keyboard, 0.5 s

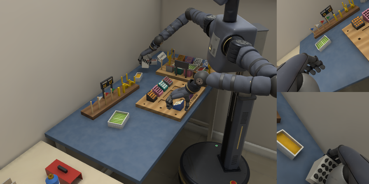R 27 899 1883, 0 100 0, -99 0 15, 48, tips 16 14 124, 21 78 125, 4 77 125, -13 78 122, -28 74 110. L 180 761 1078, 0 100 0, 89 0 -45, 62, tips 15 -9 124, 21 -85 125, 5 -85 125, -12 -85 122, -28 -88 109. Base. Camera 976, -2 53 85, 100 3 0

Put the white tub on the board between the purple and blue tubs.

R> d42 r45 s86 q28 x15
